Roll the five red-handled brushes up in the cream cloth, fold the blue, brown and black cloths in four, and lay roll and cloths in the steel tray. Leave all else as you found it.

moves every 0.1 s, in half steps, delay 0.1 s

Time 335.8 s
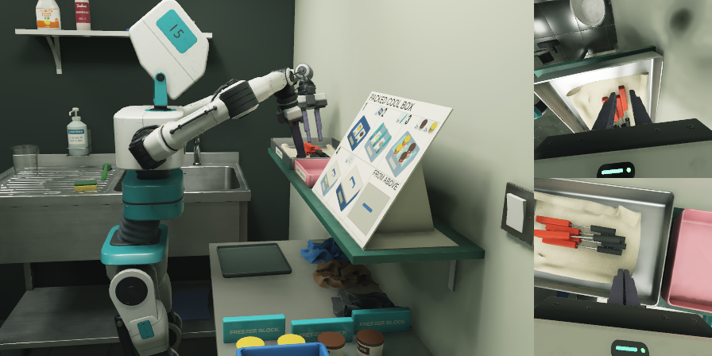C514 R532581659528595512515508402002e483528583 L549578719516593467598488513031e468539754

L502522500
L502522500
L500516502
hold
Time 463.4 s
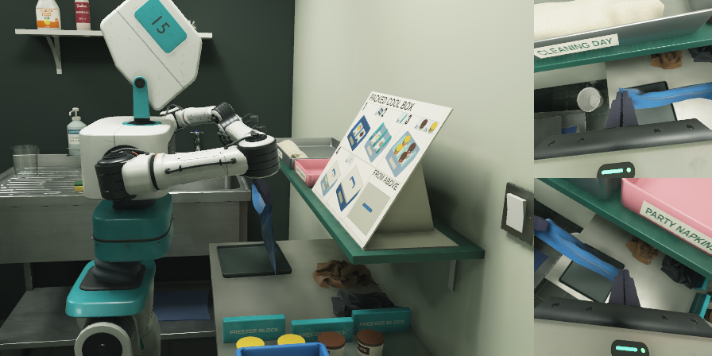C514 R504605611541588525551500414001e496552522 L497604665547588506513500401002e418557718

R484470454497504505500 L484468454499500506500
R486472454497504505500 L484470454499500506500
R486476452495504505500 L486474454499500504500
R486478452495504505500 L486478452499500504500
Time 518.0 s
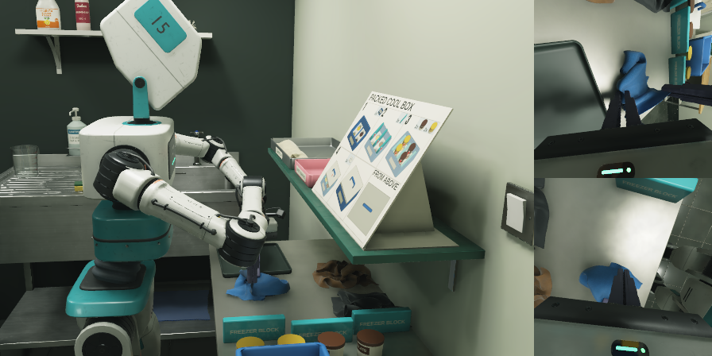C514 R494650573500600500403500476002e489593499 L495663601503574433503433426010e453584703

R531468510500476500500
R531472512500476500500
R536478515500478500500
R541482520500478500500
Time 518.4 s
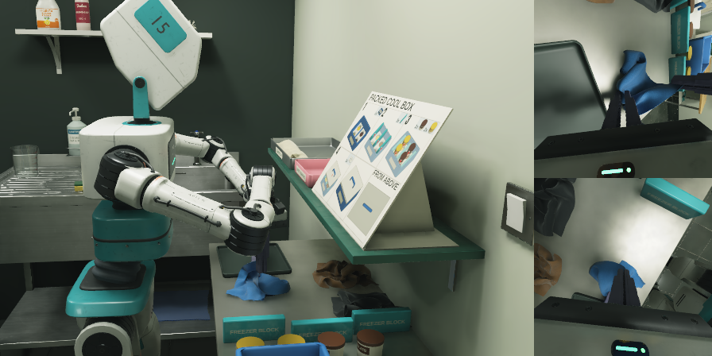C514 R500645575500600500408500461002e491589501 L495663601503574433503433426010e453584703

R544484524500476498500
R544486524502476498500
R535490519502478500500
R524494515500480500500
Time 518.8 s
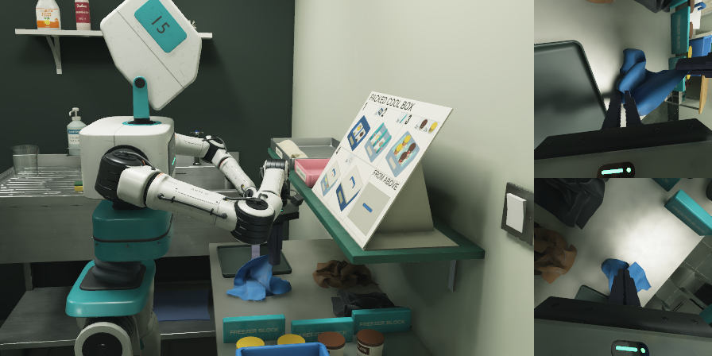C514 R510641581499600500417500444002e494585508 L495663601503574433503433426010e453584703

R514498507500486498500
hold
hold
hold
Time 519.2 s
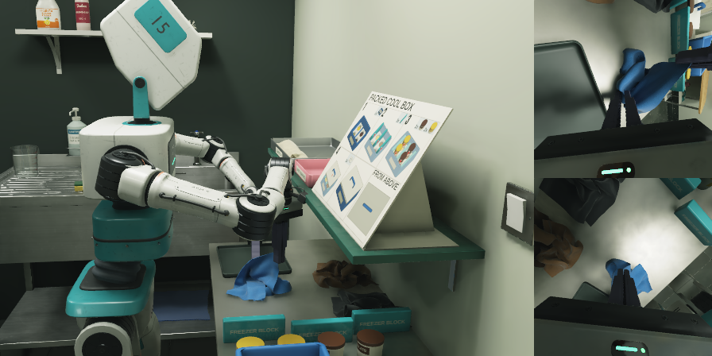C514 R511641582500600500421500439002e494584509 L495663601503574433503433426010e453584703

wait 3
R498500500
L498498500500500500510
R496502499 L498498500500500500509
R494502499 L500496502500500500518
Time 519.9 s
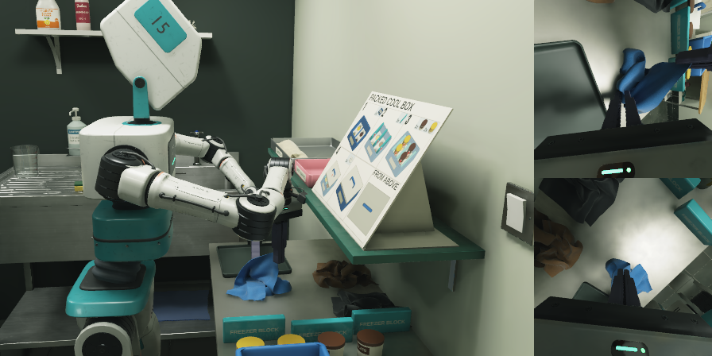C514 R511641582500600500421500439002e494584509 L495662601503574433503433426010e452584703

R493502497 L500496502
R493502497 L501492504502500500512
R487500495498492498500 L500484508506500499500
R478500490495484495500 L499474513508498500515
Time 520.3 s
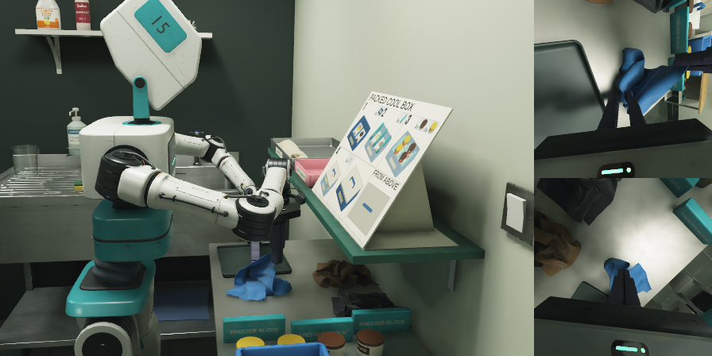C514 R509642581501600500421500439002e494585508 L495661602503575434503434425024e452582704

R471498488492482493500 L495460517511496502500
R467496487493482495500e503484493 L493450524511496502500
R468496484493482495500e503482493 L494450530510498500500
R470496486493482495500e504478497 L493454534510498500504
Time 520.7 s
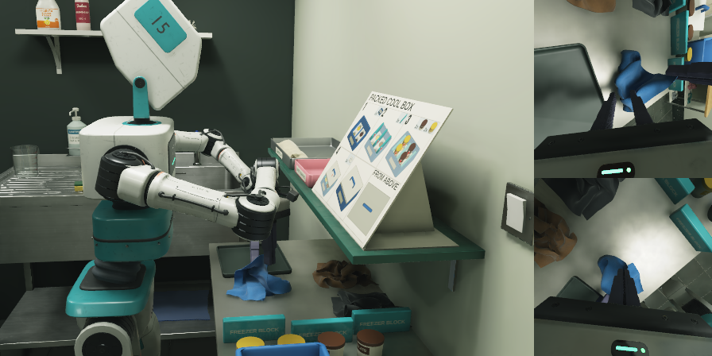C514 R504641579505600496429501430002e494583507 L494653606504579439505439421034e451577706

R478488490495482497500e504478497 L490458539513498501500
R484476493498484500500e503478495 L487464546517496503500
R489462494500484502500e505456493 L483466555517496503500
R489450494500486500500e505448493 L480468561517498503504
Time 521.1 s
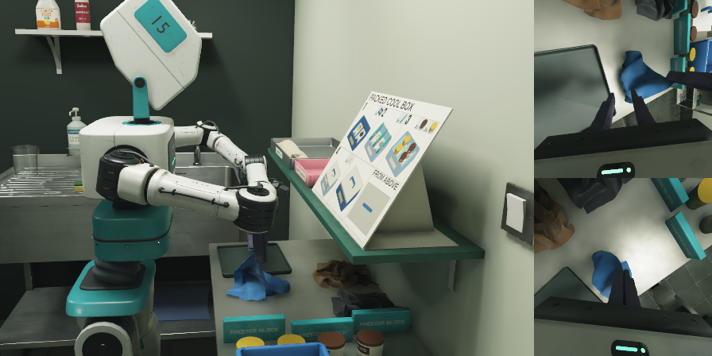C514 R499638576508599493439500421002e495578506 L492644614505585447508447415038e446570709

R489438494500486500500e503444493 L479470564517498503500
R491434496500484500500e501436494 L481476557517498503500e480490510
R493434495500484502500e498440492 L485482544519498502500e483482506
R493434495498486502500e495442495 L490488531516496501500e500480502
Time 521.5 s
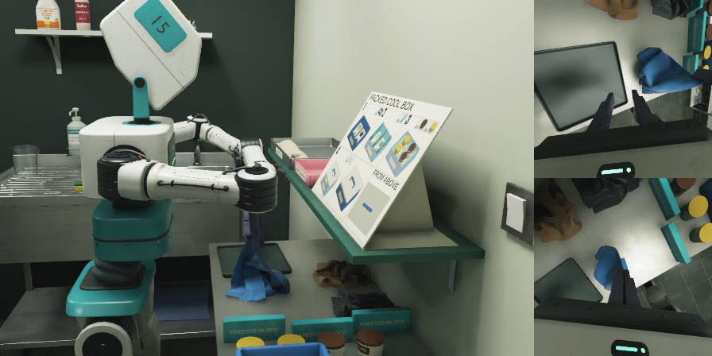C514 R497626575509599495448501415002e496566504 L487638627504591459510458410042e438566713

R495432495500484500500e493440495 L495494515511498502500
R497432496500484500500e492450493 L499500504504500501503
R497428496500484502500e490452492 L500502500
R497424496500482502500e485438495
